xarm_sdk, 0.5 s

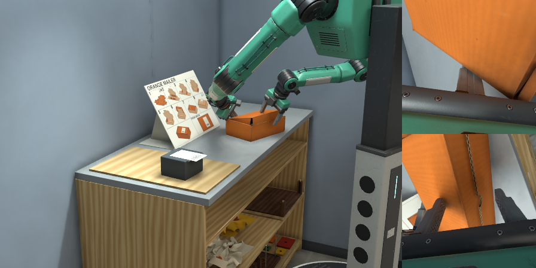R 483 -22 93, 47 3 -88, -88 -4 -47, 80. L 640 33 57, 8 -70 -71, -4 71 -70, 0. Base. Camera -1119 1672 730, 74 -60 -30, -63 -78 0
right.set_servo_cartesian([482.8, -22.3, 92.5, -152.0, 0.3, -87.0])
right.set_gripper_position(620)
left.set_servo_cartesian([640.2, 32.6, 57.1, -135.2, 1.9, -175.2])
left.set_gripper_position(0)
base.move(0.0, 0.0, 0.0)

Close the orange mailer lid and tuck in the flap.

right.set_servo_cartesian([478.5, -22.9, 65.8, -157.8, 0.2, -87.1])
right.set_gripper_position(616)
left.set_servo_cartesian([640.2, 32.2, 57.1, -135.2, 1.9, -175.2])
left.set_gripper_position(2)
base.move(0.0, -0.1, 0.0)
